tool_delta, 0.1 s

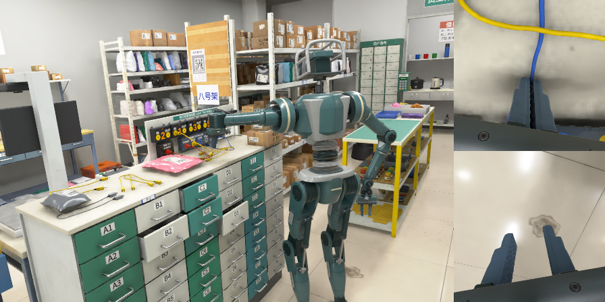R 806 931 1927, 1 100 -1, -99 1 13, 34. L -107 453 1987, -20 94 26, -79 0 -61, 2. Base. Camera 1515, -1 24 97, 100 6 0

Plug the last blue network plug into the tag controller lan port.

L507498498500500500498 B500500500
